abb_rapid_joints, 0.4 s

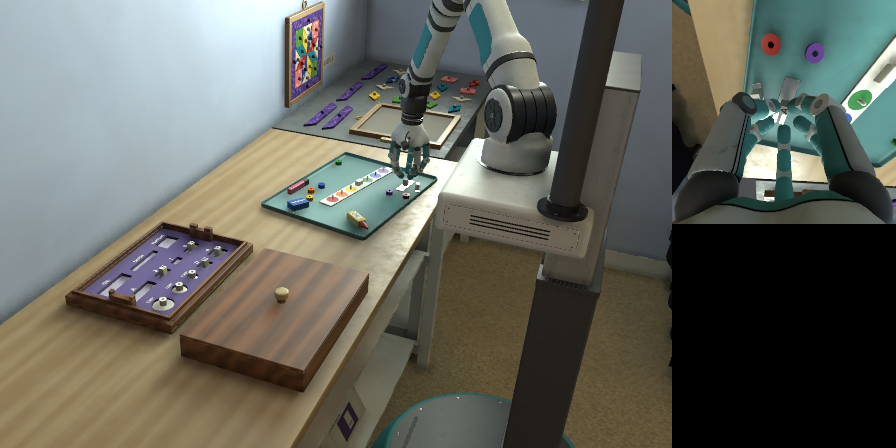R joints 51 43 107 1 30 -4, 380 -393 48, 0 1 -100, 68 -73 0, 25, tips 0 -20 147, 19 -6 146, 12 17 147, -12 16 147, -20 -7 147. Torso joints 733. Base. Camera -74 1402 866, 30 -83 -48, -93 -37 4
MoveAbsJ [50.9,43.2,106.6,0.5,30.3,-4.4], vmax, fine, tool0;
g_MoveTo 24.6;
Set_thumb [0.0,-20.4,146.5];
Set_index [19.4,-6.1,146.4];
Set_middle [12.1,16.6,146.8];
Set_ring [-11.7,16.2,146.9];
Set_little [-19.6,-6.6,146.7];
Set_torso [732.7];
Set_base [0.0,0.0,0.0];

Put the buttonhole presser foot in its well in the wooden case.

MoveAbsJ [51.0,43.5,106.5,0.2,30.2,-4.7], vmax, fine, tool0;
g_MoveTo 24.3;
Set_thumb [0.0,-20.5,146.5];
Set_index [19.9,-6.8,146.5];
Set_middle [11.7,16.1,146.8];
Set_ring [-11.9,16.2,146.8];
Set_little [-19.7,-6.7,146.7];
Set_base [0.0,-0.1,0.0];
